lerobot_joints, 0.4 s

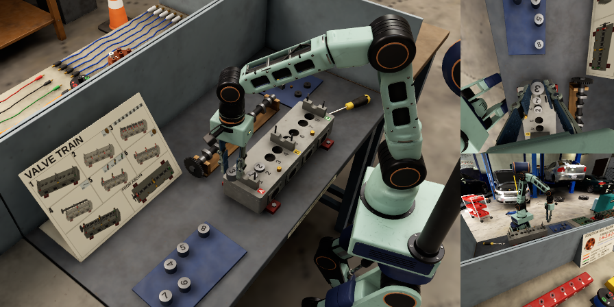R joints -15 13 -2 105 1 62 110, 452 105 199, -1 1 -100, 99 -11 -1, 32. Torso joints 356. Base. Camera 168 913 1140, 24 -66 -72, -94 -34 0
{"j1.pos": -15.2, "j2.pos": 12.7, "j3.pos": -1.8, "j4.pos": 105.5, "j5.pos": 1.0, "j6.pos": 62.2, "j7.pos": 109.5, "grip.pos": 23, "t1.pos": 355.8, "forward.pos": 0.0, "left.pos": 0.0, "turn_left.pos": 0.0}

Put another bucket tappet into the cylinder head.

{"j1.pos": -9.0, "j2.pos": 4.6, "j3.pos": -6.6, "j4.pos": 111.2, "j5.pos": 0.6, "j6.pos": 64.6, "j7.pos": 103.9, "grip.pos": 18, "t1.pos": 355.8, "forward.pos": 0.0, "left.pos": -0.1, "turn_left.pos": 0.0}
